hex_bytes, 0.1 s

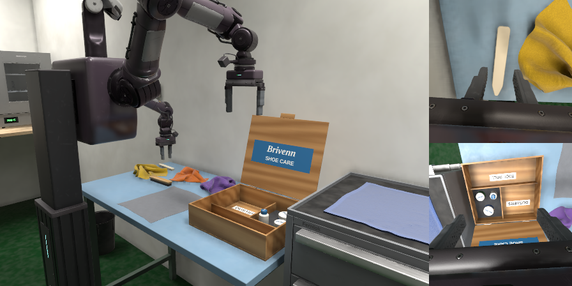R 91 100 957, 0 100 0, -72 0 69, 110. L -283 452 1725, 0 100 0, -72 0 -69, 39. Base. Camera 523, 0 21 98, 100 0 0

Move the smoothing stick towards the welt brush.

8008008008008008000007F77FC806800800800A58800800800
